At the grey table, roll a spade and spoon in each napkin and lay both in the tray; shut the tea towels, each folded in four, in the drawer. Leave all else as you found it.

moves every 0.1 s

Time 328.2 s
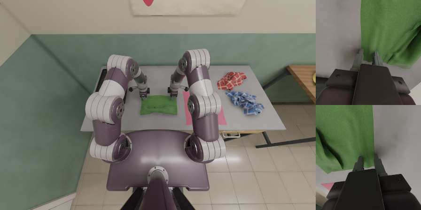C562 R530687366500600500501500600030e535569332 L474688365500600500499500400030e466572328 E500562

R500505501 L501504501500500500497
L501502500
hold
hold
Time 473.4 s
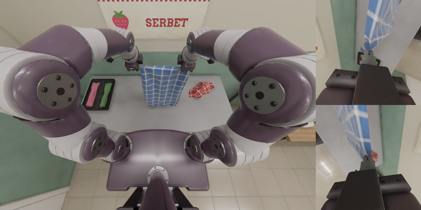C562 R534603360501590543502457590003e545529271 L472604362501590543497543410002e455529274 E500562

hold
hold
hold
hold
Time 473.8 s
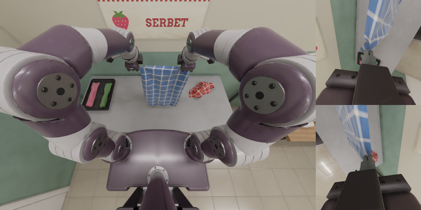C562 R534603360501590543502457590003e545529271 L472604362501590543497543410002e455529274 E500562

hold
hold
hold
hold
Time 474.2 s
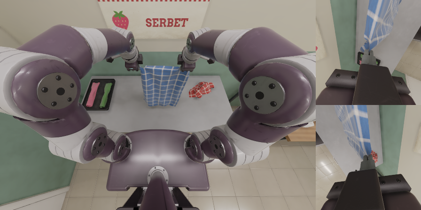C562 R534603360501590543502457590003e545529271 L472604362501590543497543410002e455529274 E500562

hold
hold
hold
hold
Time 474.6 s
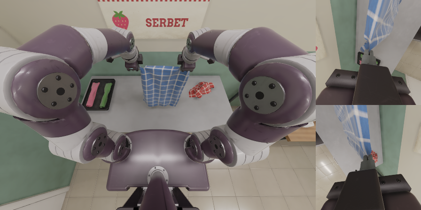C562 R534603360501590543502457590003e545529271 L472604362501590543497543410002e455529274 E500562

hold
hold
hold
hold
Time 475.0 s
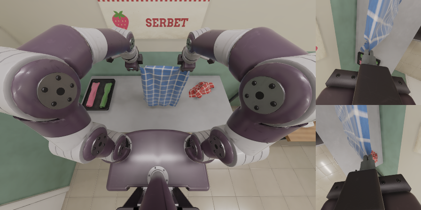C562 R534603360501590543502457590003e545529271 L472604362501590543497543410002e455529274 E500562

hold
hold
hold
hold
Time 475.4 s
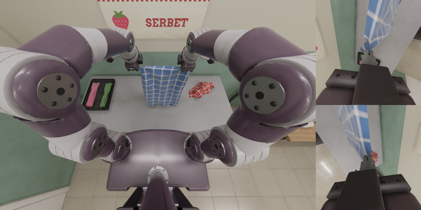C562 R534603360501590543502457590003e545529271 L472604362501590543497543410002e455529274 E500562

R500499513503500500500 L500499513503500500500
R500499528506500500500 L500499527506500500500
R501500538507500500500 L500500537507500500500
R501501543507500500500 L500501543507499500500
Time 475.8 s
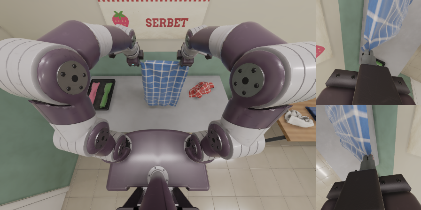C562 R534603373501587549502451587003e544530279 L472604375501587549497549413002e456530281 E500562

R501501546508500500500 L500501546508499500500
R501501548508500500500 L500500547508500500500
R501502550508500499500 L500501549508500500500
R501502550508500499500 L500502550509500500500
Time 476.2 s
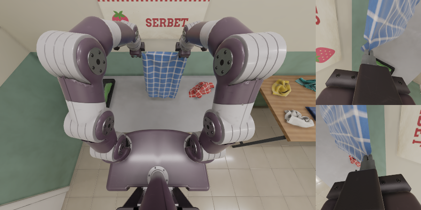C562 R534605394502582557501443582003e543535294 L473605396501582557498557418002e459535296 E500562

R501502551509500500500 L500502551509500500500
R502503551509500500500 L500503550508499500500
R502504548508500500500 L500503548508499500500
R501505546508500500500 L500504546509500500500
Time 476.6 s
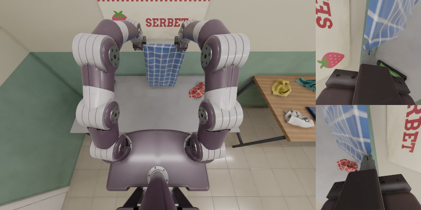C562 R535607416501575566501434575003e542544309 L473607417501575566498566425002e461544311 E500562

R501505542509500500500 L499505541509500500500
R501506538509500500500 L499505538508500500500
R501506532508500500500 L499505532508500500500
R501507526508500500500 L499506526508499500500
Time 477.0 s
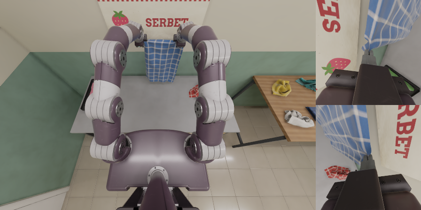C562 R535611432501568573501427568003e541554321 L473611433501568573498573432002e462555322 E500562

R501507518508500500500 L500507518508499500500
R501509510507500500500 L500509510507500500500
R501516500502500500500 L499515499502500500500
R501524489496500500500 L499523489497500500500
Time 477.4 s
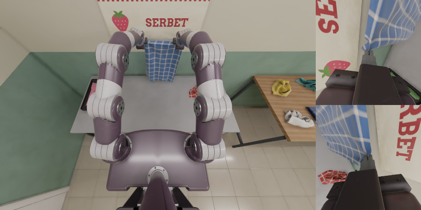C562 R535617436501564577501423564003e541559325 L473617436501564577499577436002e462559325 E500562

R500532481493500499500 L499533480494500500500
R500540475492500499500 L499539474492500500500
R500542471492500500500 L499542471492500500500
R500541470492500500500 L500541471492500500500
